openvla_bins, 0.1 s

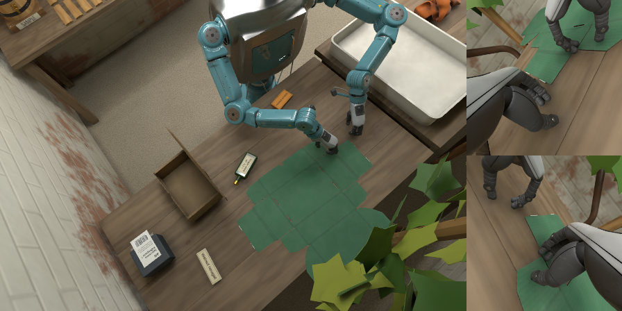R 385 -34 1183, 10 35 93, 88 39 -25, 32, tips 13 25 125, 22 73 126, 4 70 125. L 505 -121 1205, 11 36 93, -22 -90 37, 29, tips 15 -25 124, 21 -68 126, 4 -69 125. Base. Camera 1927, -11 -36 -93

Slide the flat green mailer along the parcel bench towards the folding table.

130 116 132 128 128 128 81 128 128 128 128 127 127 128 128 128 130 116 132 128 128 128 77 128 128 128 128 128 128 128 128 128 128 128 128
